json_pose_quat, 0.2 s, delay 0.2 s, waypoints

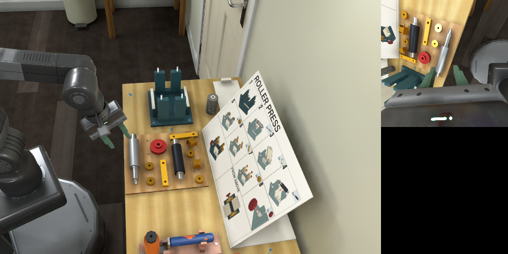R 374 -221 120, 28 -12 -95, -96 2 -29, 44. Base. Camera 198 -833 937, 37 52 -77, 85 -52 5
{"arm": {"position": [0.374, -0.221, 0.120], "rotation": [0.062, -0.686, 0.710, -0.143], "gripper": 0.044}, "base": [0.000, 0.000, 0.000]}

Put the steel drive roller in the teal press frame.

{"arm": {"position": [0.399, -0.225, 0.086], "rotation": [0.082, -0.546, 0.824, -0.130]}}
